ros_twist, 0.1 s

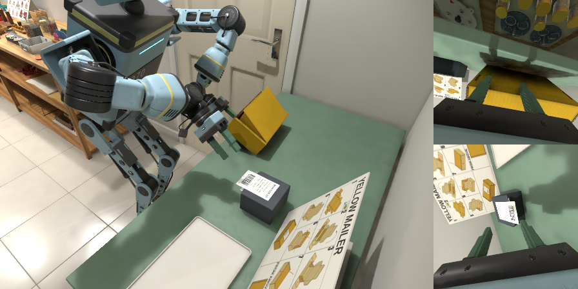R 568 -255 158, 76 -21 -62, -60 16 -79, 60. L 489 25 61, 87 -15 -48, 18 98 0, 60. Base. Camera 766 -867 715, -28 72 -64, 93 37 0

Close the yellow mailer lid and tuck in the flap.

right_twist: {linear: {x: 0.000, y: 0.000, z: 0.000}, angular: {x: 0.00, y: 0.00, z: 0.00}}
right_gripper: {position: 0.060}
left_twist: {linear: {x: -0.031, y: 0.006, z: -0.083}, angular: {x: 0.03, y: 0.15, z: 0.00}}
left_gripper: {position: 0.060}
cmd_vel: {linear: {x: 0.000, y: 0.000}, angular: {z: 0.00}}
